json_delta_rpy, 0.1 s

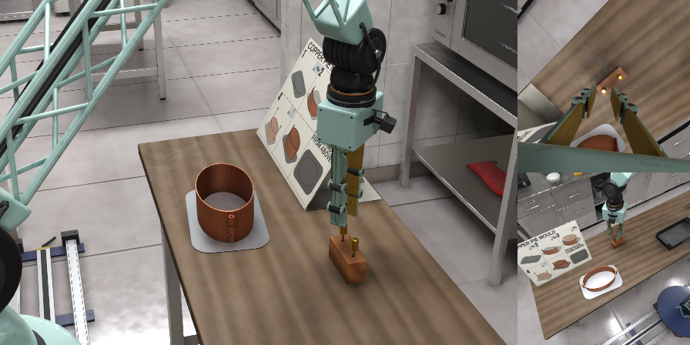R 332 -708 126, 0 0 -100, -57 82 0, 38. Base. Camera -766 -81 908, 81 -33 -49, -38 -93 0

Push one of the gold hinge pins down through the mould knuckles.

{"arm": {"position": {"x": 0.2, "y": 0.1, "z": -6.0}}}
